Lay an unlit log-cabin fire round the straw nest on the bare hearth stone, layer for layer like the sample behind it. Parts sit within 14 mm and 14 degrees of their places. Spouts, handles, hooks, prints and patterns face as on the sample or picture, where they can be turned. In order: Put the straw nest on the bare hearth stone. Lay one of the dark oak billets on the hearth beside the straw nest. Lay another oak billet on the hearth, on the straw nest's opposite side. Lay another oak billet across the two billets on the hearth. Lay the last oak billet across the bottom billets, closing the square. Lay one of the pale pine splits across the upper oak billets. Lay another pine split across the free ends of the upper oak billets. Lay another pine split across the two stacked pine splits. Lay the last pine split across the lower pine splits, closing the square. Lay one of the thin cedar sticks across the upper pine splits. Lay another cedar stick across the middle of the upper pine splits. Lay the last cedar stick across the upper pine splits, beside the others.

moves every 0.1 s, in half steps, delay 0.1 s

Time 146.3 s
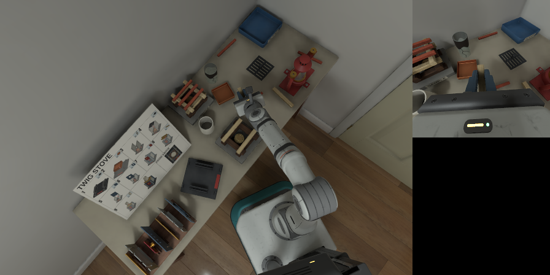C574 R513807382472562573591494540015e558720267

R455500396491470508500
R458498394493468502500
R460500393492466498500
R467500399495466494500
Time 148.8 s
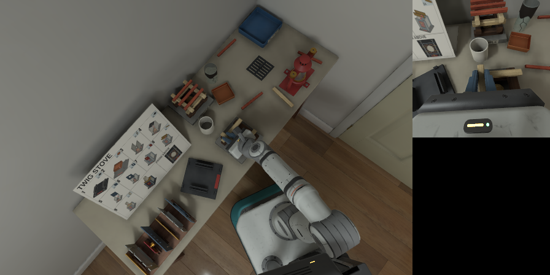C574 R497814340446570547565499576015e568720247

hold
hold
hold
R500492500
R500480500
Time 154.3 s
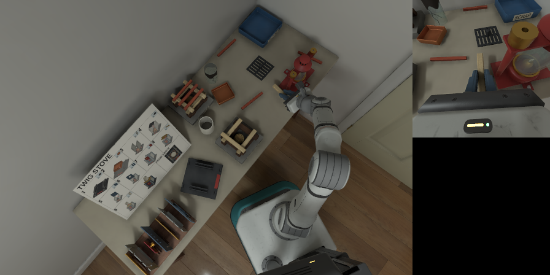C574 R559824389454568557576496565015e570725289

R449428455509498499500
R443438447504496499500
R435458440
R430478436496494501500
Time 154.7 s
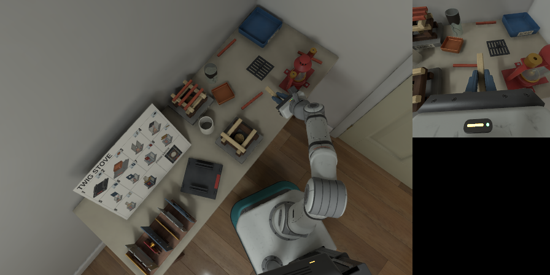C574 R548809379454566560574492567015e564721270

R425492430493492502500
R424498428492492504500
R423500425493490502500
R422500427494488500500
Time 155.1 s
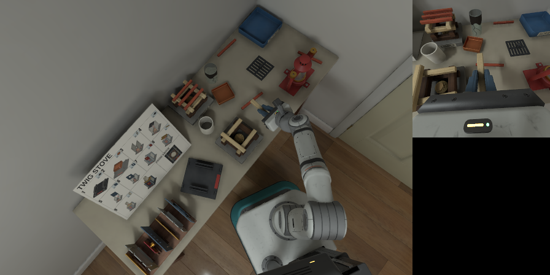C574 R532808364450567555571496570015e562720255

R431500434494488500500
R443498447495490503500
R463500465495492503500
R483500482
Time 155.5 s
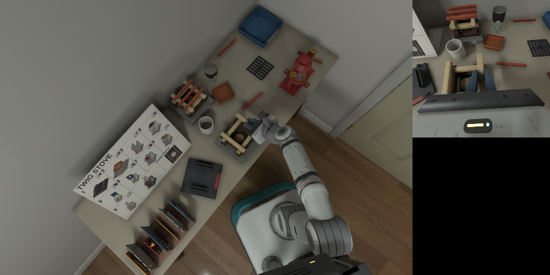C574 R518808351446569548566499575015e564720245

R494500494
R497498497
hold
R500500500
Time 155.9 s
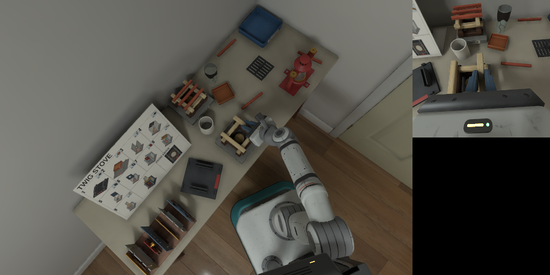C574 R517808350445569547565499576015e564720244

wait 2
R500510500
R502520501
R502526501
R502526501
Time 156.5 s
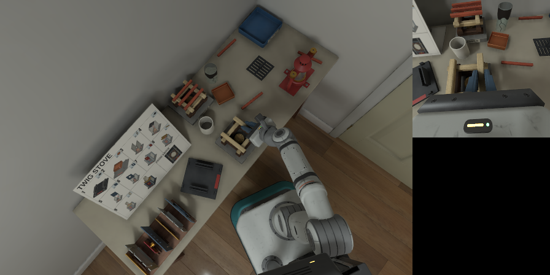C574 R517811350445569547565500576015e564720245

R500520500
R500510500
R500504500
hold
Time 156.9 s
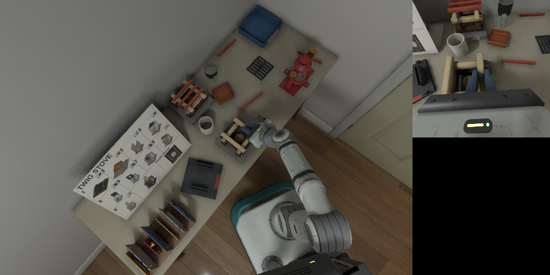C574 R517814350445569547565499576015e564720248

hold
hold
R500500500500500500510
R500500500500500500509
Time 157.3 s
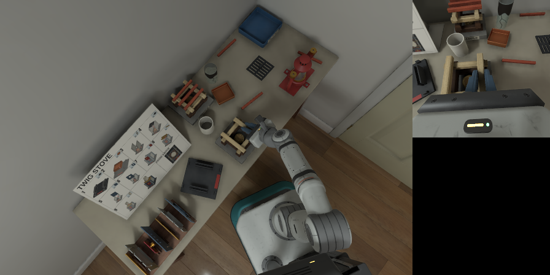C574 R517814350445569547565500576015e564720248

hold
hold
R500492500
R500480500
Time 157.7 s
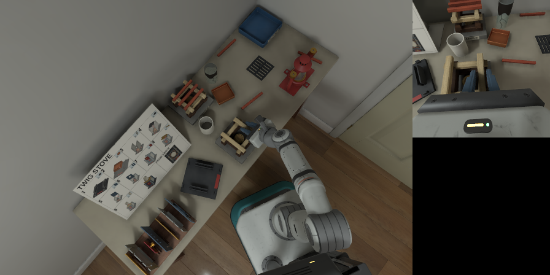C574 R517814350445569547565500576024e564720248

R504466499502500501500
R514454502504502501500
R539460508504508501511
R573478515502516501500
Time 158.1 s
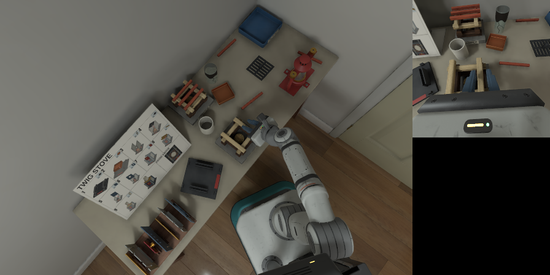C574 R519806350446568549566498575024e564720243

R598496522499522502500
R609500528497526501500
R611502533497524501500
R610502537497522503500
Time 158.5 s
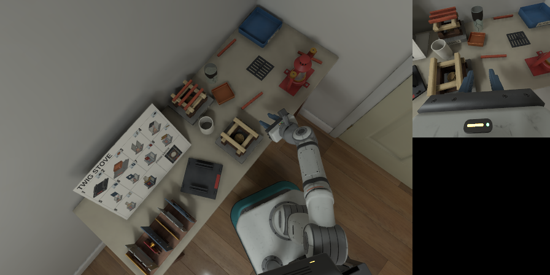C574 R540805355453568556577500564035e561721240

R606504544494518505500
R600506548492512504500
R594512555491502508500
R587518557492490512500
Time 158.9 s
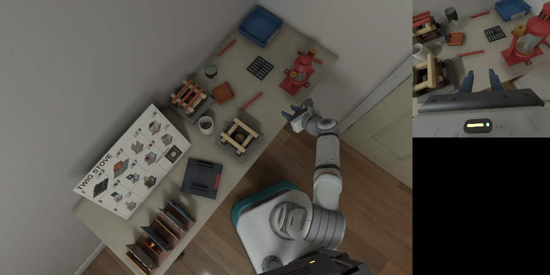C574 R562806364457569558583506555035e560720251

R581524561494486513500
R576524566496486511500
R571524573499488510500
R567524580502490507500
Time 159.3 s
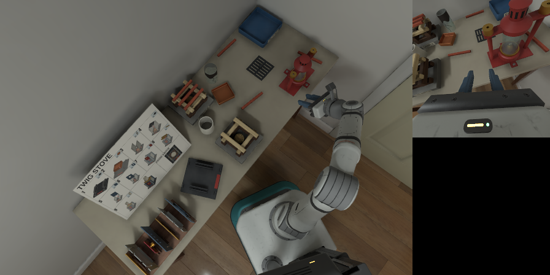C574 R579810377445567550576516563035e572722276

R561524584503490503500
R556522587506490502500
R551522592508490500500
R545522596511490499500
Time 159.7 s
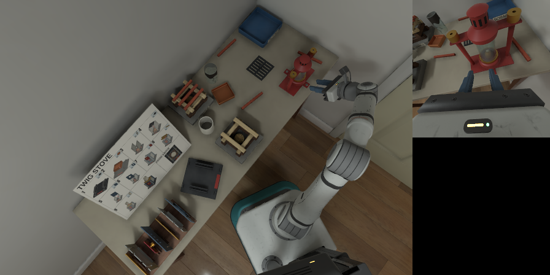C574 R593816396439564547570516569035e586731297

R540522601513488498500
R537522604514488496500
R531520602514488494500
R524518598516488495500
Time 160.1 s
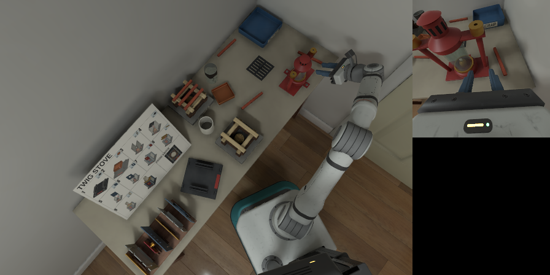C574 R601820417436562546564509577035e595745315

R514514576514490496500
R506506546509496497500
R502498520
R501498509504500499500
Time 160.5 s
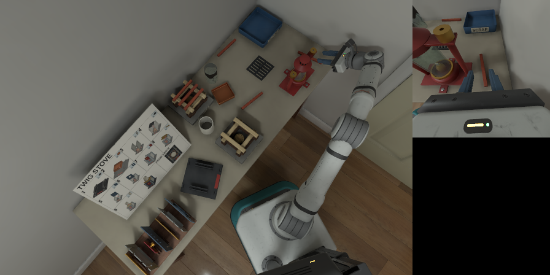C574 R604823431435560547559501581035e600759326

hold
hold
hold
hold
R492510506
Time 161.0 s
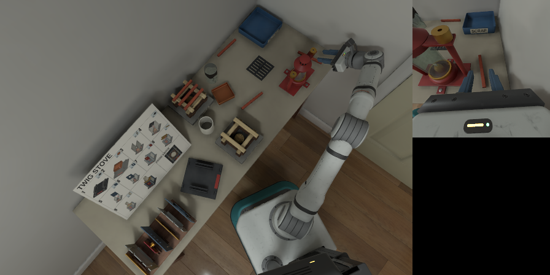C574 R604823432435559548559500581035e600759327

R481524513500500500492
R470538522
R465544525
R467540523
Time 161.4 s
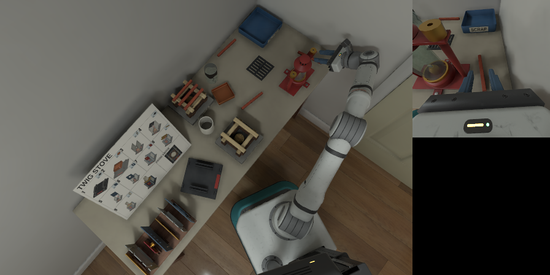C574 R601828434435559547559500581030e599762329

R476532517
R484516510
R492508504
hold
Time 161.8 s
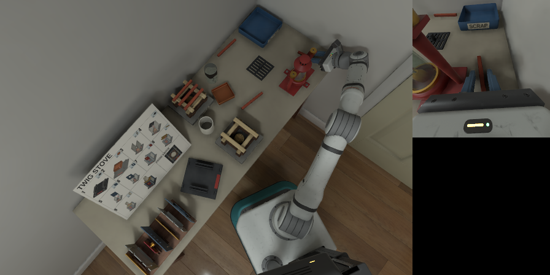C574 R595835438435559547559500581027e597765333

hold
R500498500500500500480
hold
hold
hold
